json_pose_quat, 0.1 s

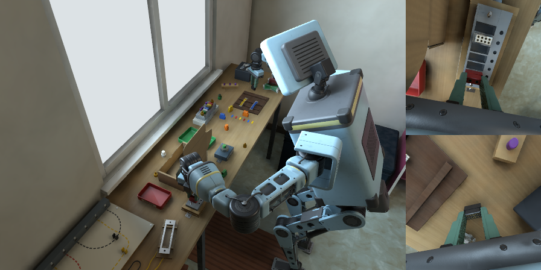R 561 -558 818, 0 0 -100, 82 -57 0, 28. L 474 421 844, -1 0 -100, -100 1 1, 25. Base. Camera 49 1129 1941, 35 -66 -67, -89 -46 -1
{"right": {"position": [0.561, -0.558, 0.818], "rotation": [0.001, 0.887, 0.462, 0.001], "gripper": 0.028}, "left": {"position": [0.474, 0.421, 0.844], "rotation": [0.002, 0.703, -0.711, -0.005], "gripper": 0.025}, "base": [0.000, 0.000, 0.000]}

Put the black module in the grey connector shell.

{"right": {"gripper": 0.000}, "left": {"gripper": 0.000}}
